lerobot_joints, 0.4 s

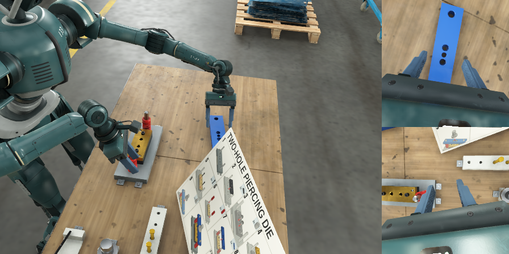R joints 81 52 -77 114 -108 75 35, 497 -166 157, 40 21 -89, 46 -89 0, 46. L joints 69 32 -64 51 -88 72 -56, 643 218 58, 19 -47 -86, -92 -39 1, 74. Torso joints 377. Base. Camera 876 -784 925, -24 71 -66, 93 37 6
{"right_j1.pos": 80.9, "right_j2.pos": 52.0, "right_j3.pos": -77.0, "right_j4.pos": 114.5, "right_j5.pos": -108.1, "right_j6.pos": 75.2, "right_j7.pos": 35.4, "right_grip.pos": 42, "left_j1.pos": 69.2, "left_j2.pos": 31.8, "left_j3.pos": -63.6, "left_j4.pos": 51.2, "left_j5.pos": -88.0, "left_j6.pos": 72.2, "left_j7.pos": -55.7, "left_grip.pos": 67, "t1.pos": 377.1, "forward.pos": 0.0, "left.pos": 0.0, "turn_left.pos": 0.0}

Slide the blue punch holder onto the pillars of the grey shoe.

{"right_j1.pos": 80.6, "right_j2.pos": 55.4, "right_j3.pos": -77.5, "right_j4.pos": 99.0, "right_j5.pos": -106.2, "right_j6.pos": 70.7, "right_j7.pos": 26.2, "right_grip.pos": 42, "left_j1.pos": 69.2, "left_j2.pos": 31.9, "left_j3.pos": -63.6, "left_j4.pos": 51.4, "left_j5.pos": -88.0, "left_j6.pos": 72.0, "left_j7.pos": -55.6, "left_grip.pos": 67, "t1.pos": 377.7, "forward.pos": 0.1, "left.pos": 0.0, "turn_left.pos": 0.0}
